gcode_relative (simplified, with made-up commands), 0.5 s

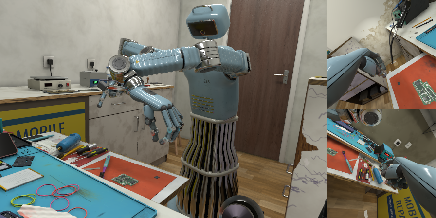R 600 -15 174, -1 0 -100, 100 0 -1, 0, tips 34 119 85, 32 166 127, 6 62 69, -10 58 63, -22 58 57. L 628 305 123, -1 0 -100, 38 -93 -1, 9, tips 17 -76 126, 25 -102 127, 6 -102 127, -11 -102 122, -28 -105 106. Camera 1018 796 326, -62 -76 -19, -78 62 6

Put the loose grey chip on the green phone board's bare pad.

T1 G91 G1 X0.0 Y0.5 Z-44.7
T2 G91 G1 X-0.2 Y0.4 Z-45.4 A0.0 B0.0 C0.0 S8.2
